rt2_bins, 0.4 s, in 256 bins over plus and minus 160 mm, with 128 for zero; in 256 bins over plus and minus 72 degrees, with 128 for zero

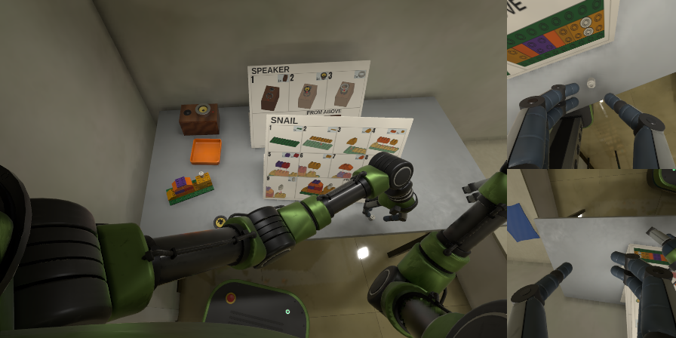R 474 -493 1012, 24 -11 -97, -31 93 -18, 56, tips 0 -37 146, 12 36 147, -12 36 146. L 450 -313 820, 1 1 -100, -24 -97 -1, 36, tips 0 27 145, 12 -26 147, -12 -26 147. Base. Head 12 59. Camera 100 11 1560, 50 11 -86, 21 -98 0

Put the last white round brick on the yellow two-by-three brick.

0 128 128 128 128 128 128 141 128 128 128 128 128 128 128 128 128 128 128 127 128 128 128 181 128 128 128 128 128 128 128 128 128 128 128 128 128 128
